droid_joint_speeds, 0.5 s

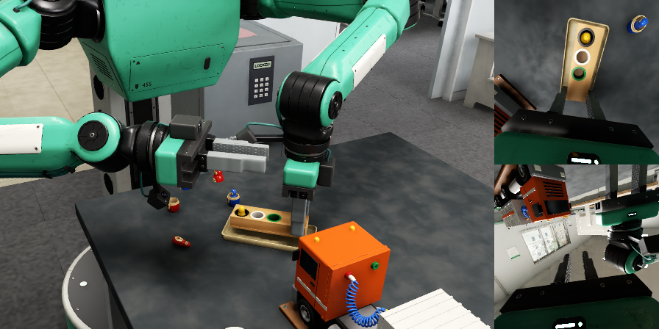R joints 56 60 -60 115 -145 7 -141, 659 -179 205, 71 70 1, -70 71 0, 23. L joints 97 6 -106 77 -80 77 -71, 621 -57 41, 1 1 -100, -64 77 0, 37. Torso joints 526. Camera 1129 -556 517, -70 54 -47, 59 81 4

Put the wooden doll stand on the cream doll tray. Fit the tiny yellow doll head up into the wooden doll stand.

[0.00, 0.00, 0.00, 0.00, 0.00, 0.00, 0.00, 0.79, -0.03, -0.01, -0.02, -0.01, -0.02, -0.03, 0.01, 0.75, 0.000]
